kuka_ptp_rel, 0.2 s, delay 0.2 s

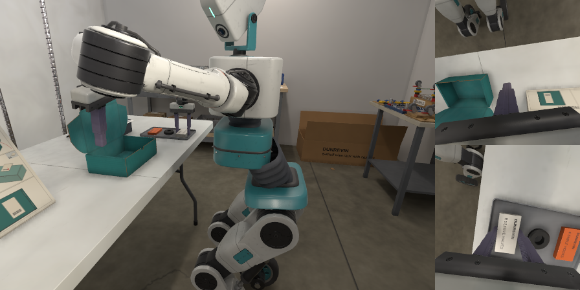R joints 75 75 -83 101 -95 83 -67, 423 -424 757, 0 0 -100, 100 5 0, 54. L joints 120 64 -106 117 -76 82 -128, 430 254 925, 17 -14 -98, 0 99 -14, 0. Torso joints 251. Base. Camera -34 842 1157, 19 -92 -33, -98 -21 2

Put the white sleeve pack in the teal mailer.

R: PTP_REL {A1 2.38, A2 -1.71, A3 2.12, A4 2.61, A5 1.26, A6 4.54, A7 4.10}
R: GRIP(48.0)
L: PTP_REL {A1 -0.06, A2 -0.14, A3 -0.02, A4 -0.16, A5 0.01, A6 -0.02, A7 -0.03}
L: GRIP(0.1)
